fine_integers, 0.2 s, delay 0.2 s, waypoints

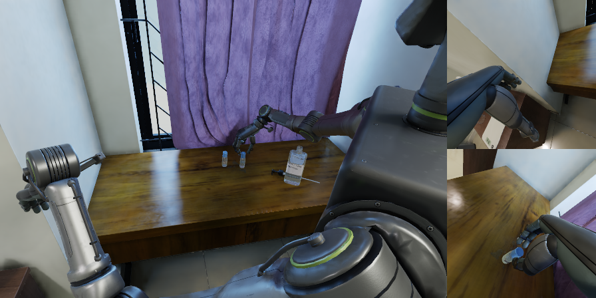R 657 -626 858, 0 0 -100, 73 68 0, 33, tips 18 30 148, 28 81 149, 7 81 149, -12 48 79, -26 47 71. L 729 265 1112, 0 0 -100, -100 0 0, 114, tips 18 13 147, 25 -124 148, 5 -124 149, -15 -125 145, -33 -123 122. Camera 133 445 1638, 44 -71 -54, -84 -54 4
65664,-62607,85776,12543,28772,47,3298,1837,3028,14784,2818,8100,14881,749,8112,14883,-1186,4830,7861,-2569,4681,7089,72886,26495,111153,-22215,22213,48,11420,1789,1258,14702,2510,-12407,14843,478,-12448,14911,-1495,-12532,14464,-3344,-12295,12239

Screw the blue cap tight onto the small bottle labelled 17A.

65914,-62800,84240,12556,28770,34,2608,1736,3528,14784,2818,7699,14881,749,7612,14883,-1161,4837,7784,-2497,4675,7020,72894,26503,111157,-22215,22213,24,11420,1789,1258,14702,2510,-12407,14843,478,-12448,14911,-1495,-12532,14464,-3344,-12294,12239
